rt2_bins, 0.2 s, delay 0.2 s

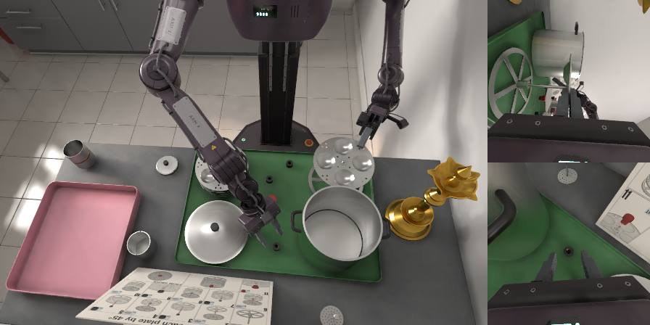R 642 17 65, 40 40 -83, 71 -71 0, 45. L 352 274 140, 90 -44 0, 0 0 100, 2. Base. Camera 896 27 996, -47 -11 -88, -10 99 -7

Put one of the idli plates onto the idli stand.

0 130 130 120 128 128 128 152 128 128 107 128 128 128 255 128 128 128
